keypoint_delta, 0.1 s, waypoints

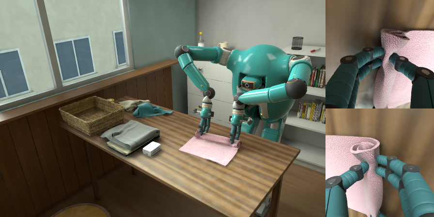R 197 771 1379, -17 95 -27, 51 32 80, 10, tips 0 -26 145, 12 2 146, -12 -1 145. L 350 773 1272, -16 95 -25, -51 -30 -80, 9, tips 0 25 145, 12 -1 145, -12 -2 145. Base. Camera 1557, -2 40 92, 100 6 0

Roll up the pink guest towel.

R495479494520515537511503523t500511498i500493497m500495498 L496478495523514535515503522t500489496i500506498m500505498 B499500500
